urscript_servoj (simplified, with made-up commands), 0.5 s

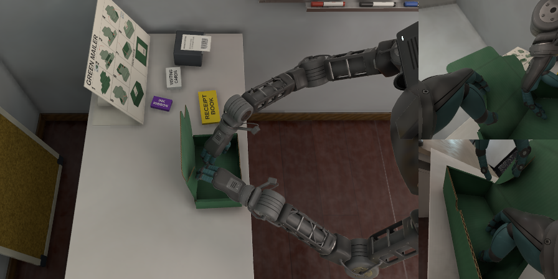R joints 46 19 -44 81 48 -68 -7, 632 -51 798, 0 0 -100, 71 71 0, 48, tips 15 15 125, 21 79 126, 4 78 126, -12 77 121. L joints 23 13 -20 103 28 -41 -5, 661 71 913, 58 -33 -75, -65 37 -66, 54, tips 15 -13 124, 21 -81 126, 4 -81 125, -13 -82 122. Torso joints 246. Base. Camera 662 544 2147, 0 -44 -90, -100 0 0
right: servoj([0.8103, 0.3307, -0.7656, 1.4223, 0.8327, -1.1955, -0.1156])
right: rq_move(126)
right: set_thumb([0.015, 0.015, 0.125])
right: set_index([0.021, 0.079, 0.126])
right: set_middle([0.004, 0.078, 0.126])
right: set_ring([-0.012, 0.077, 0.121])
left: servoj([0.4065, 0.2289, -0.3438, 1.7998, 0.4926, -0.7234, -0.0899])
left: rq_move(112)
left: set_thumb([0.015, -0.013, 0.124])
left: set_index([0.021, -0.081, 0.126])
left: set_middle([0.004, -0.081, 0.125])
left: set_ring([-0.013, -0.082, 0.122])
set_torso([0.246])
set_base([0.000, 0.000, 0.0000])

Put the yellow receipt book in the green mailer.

right: servoj([0.8248, 0.3357, -0.7609, 1.4427, 0.8377, -1.2317, -0.1021])
right: rq_move(143)
right: set_thumb([0.015, 0.018, 0.125])
right: set_index([0.021, 0.076, 0.126])
right: set_middle([0.004, 0.076, 0.126])
left: servoj([0.3017, 0.4984, -0.2905, 1.9589, 0.9416, -0.7436, -0.2855])
left: rq_move(160)
left: set_thumb([0.015, -0.015, 0.124])
left: set_index([0.021, -0.080, 0.125])
left: set_middle([0.004, -0.079, 0.125])
left: set_ring([-0.013, -0.081, 0.122])
set_base([0.000, 0.000, 0.0001])
